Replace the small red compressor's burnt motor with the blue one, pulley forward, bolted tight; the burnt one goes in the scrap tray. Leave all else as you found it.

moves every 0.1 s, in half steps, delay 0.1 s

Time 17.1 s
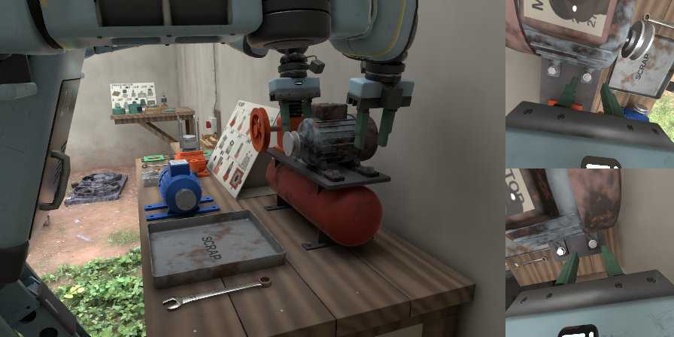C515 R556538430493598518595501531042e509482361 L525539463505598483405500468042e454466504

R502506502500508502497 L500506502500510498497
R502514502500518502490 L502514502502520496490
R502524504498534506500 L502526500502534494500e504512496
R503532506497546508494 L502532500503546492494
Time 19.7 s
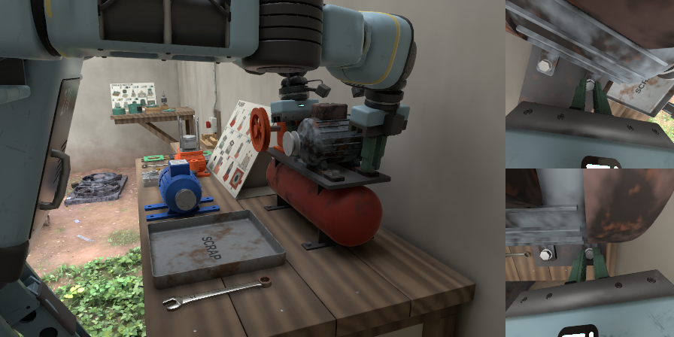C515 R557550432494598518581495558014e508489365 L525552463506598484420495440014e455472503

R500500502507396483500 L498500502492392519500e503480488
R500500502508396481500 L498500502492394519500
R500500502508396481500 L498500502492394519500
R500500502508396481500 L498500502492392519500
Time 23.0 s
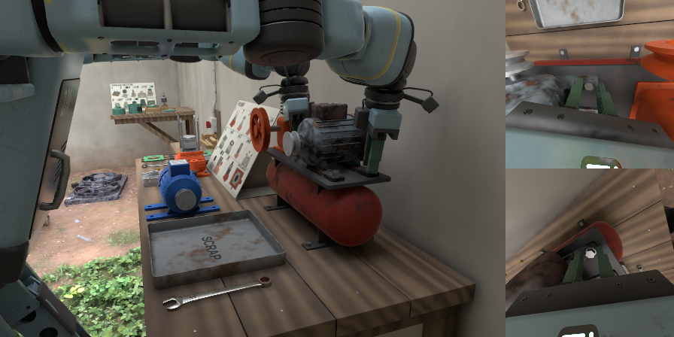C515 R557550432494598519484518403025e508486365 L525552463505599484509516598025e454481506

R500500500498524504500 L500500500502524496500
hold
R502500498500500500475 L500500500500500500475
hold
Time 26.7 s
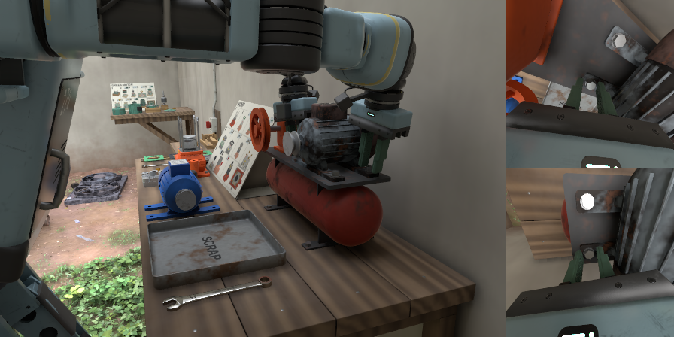C515 R557550432494598519456480588025e508490365 L525552463505599484550483415025e456467500

R500500500492608519500 L502500500505608482500
R500500500495610518500 L500500500508610481500e499512508
R500500500495612518500 L500500500508612481500
R500500500494610520500e500490502 L500500500507610483500
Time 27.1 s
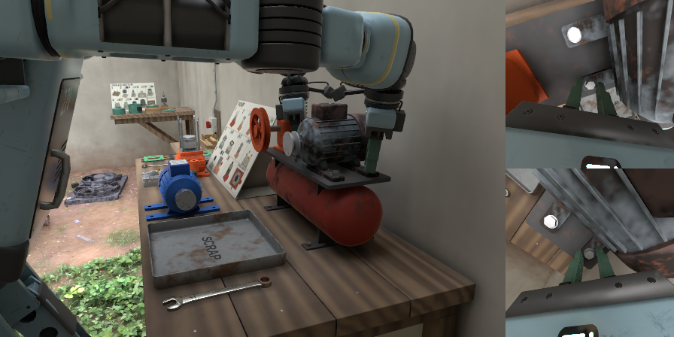C515 R557550432494598518536485592025e508489365 L525552463505599484471486405025e456471502

R500498500494610520500 L500500500505610482500
R500498500494612520500 L500500500505610482500
R500502500492612519500 L500502500507610483500
R502500500492610519500 L500500498507610483500e498510504
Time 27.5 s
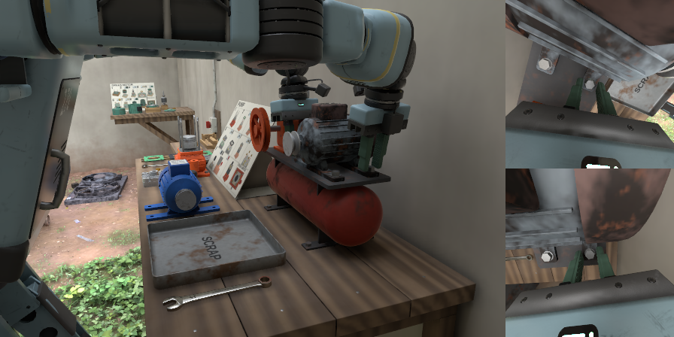C515 R557550432494598519593499536025e508488365 L525552463505598483410498457025e455474504

R500500500494610520500 L500500500507612483500
R500500500494610520500 L500500500505612482500
R500500500494610520500 L500500500505610482500
R500500500492612519500 L500500500506610480500e500508504
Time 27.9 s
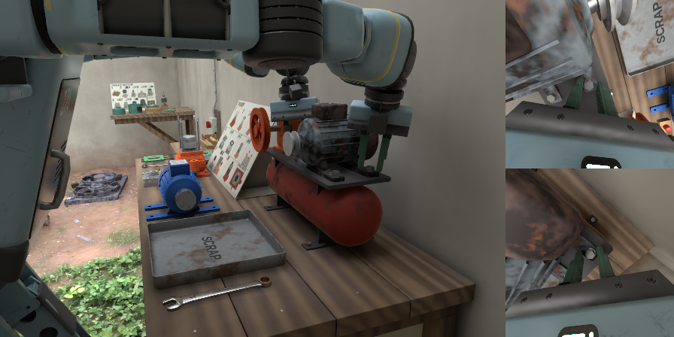C515 R557550432493598519589514457025e508487365 L525552463505599484408511538025e455477505

R500500500493610517500 L500500500508612481500
R500500500493610517500 L500500500507612483500
R500500500494610520500 L500502500507610483500
R500500500494612520500 L500500500507610483500
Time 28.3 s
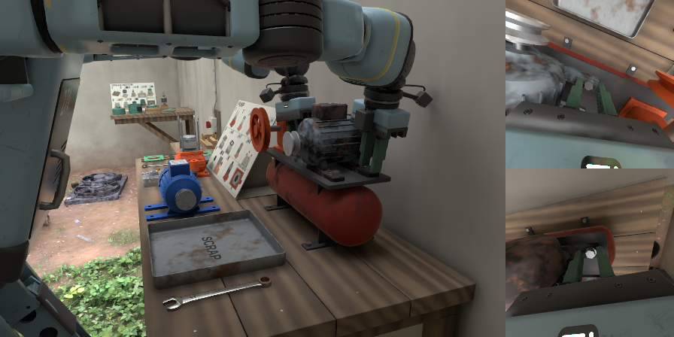C515 R557550432494598518526519405025e508487365 L525552463505598484467517593025e454480506

R500500500495602518500 L500500500505602484500e500504500
R500498500497564512500 L500500500503564490500
R500500500 L500500500502524496500
R500500500500504500500
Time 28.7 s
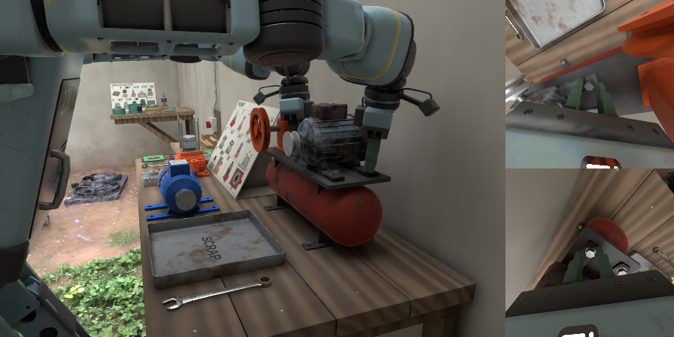C515 R557550432494598519458514410025e508486365 L525552463505598483535514593025e454481506

R500502500500500500475 L500500500500500500475
R500500500
hold
hold
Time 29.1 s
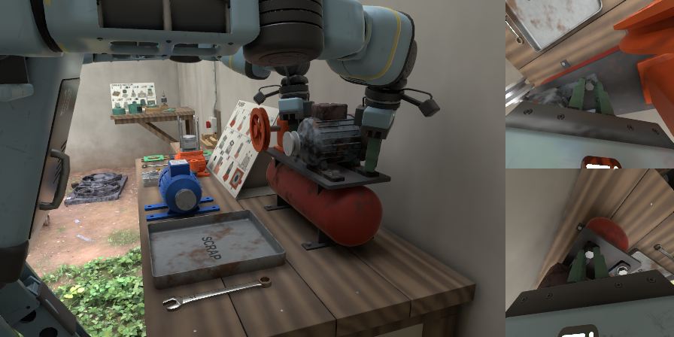C515 R557550432494598519456514411014e508486365 L525552463505599484537513592015e454481506

hold
hold
R500500502503454492500 L500502500497454508500
R500500502505408484500 L500502500495408514500
R500500502508390481500 L500502500493390517500
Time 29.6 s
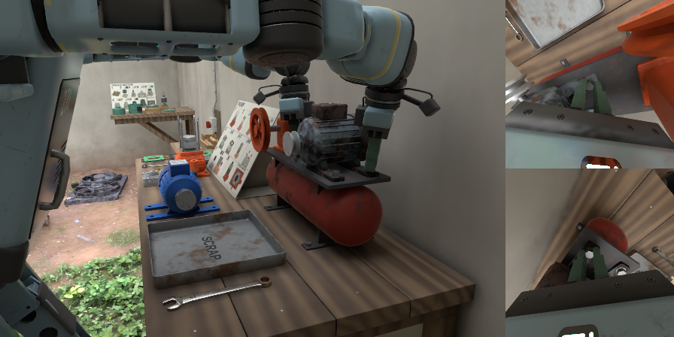C515 R557550432493598518468515406014e508486366 L525552463505599484525514596014e454481506

R500500502508390481500 L500502500490388519500
R500500502508390481500 L500502502490390519500e500488498
R500500502508388481500 L500502502493390517500
R500502502510388481500 L500502502493388517500
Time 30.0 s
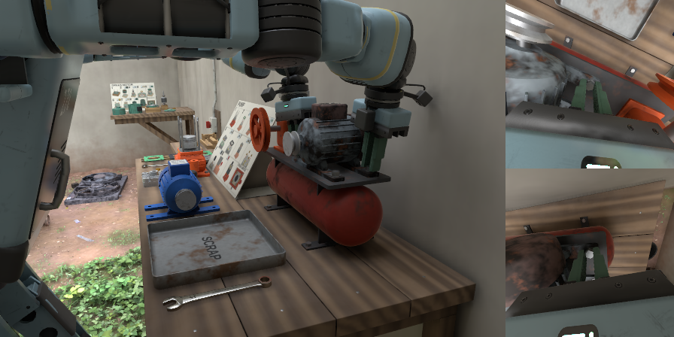C515 R557550432494598517548518414014e508487366 L525551463505598483445517582014e455479506

R500502502507390483500 L500502502492388519500
R500502502507390483500 L498502504492388519500
R500502502507390483500 L498502504494390520500e500482494
R500502502508388481500 L498502504494390520500
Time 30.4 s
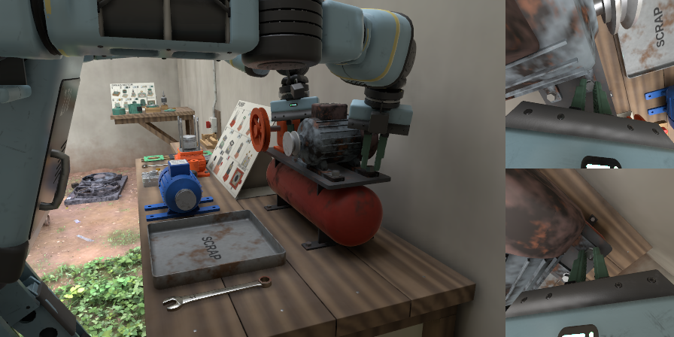C515 R557549432494598518597510479014e508488365 L525551463506598483401508514014e455477505

R500502502506388480500 L498502504494388520500
R500502502506390480500 L498502504492388519500
R500502502508388481500 L496502504492388519500e503482492
R500500502508390481500 L496502504492390519500
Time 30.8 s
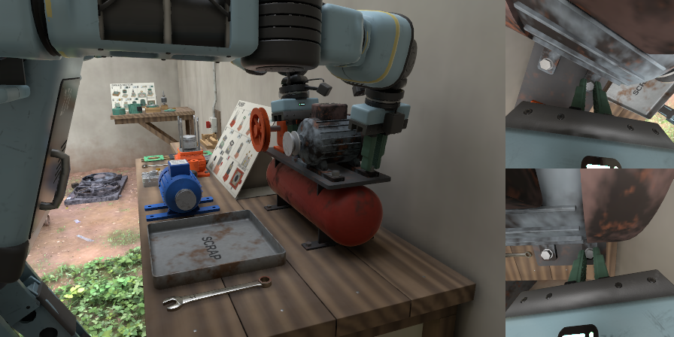C515 R557549432493598518581495558014e508489366 L526551463506598483423494437014e455473504

R500500502508390479500 L496502504492390521500
R500500502508388479500 L496502502492388521500
R500500502508390481500 L496502502492390521500
R500500502507390483500 L496502502492390519500e503478486
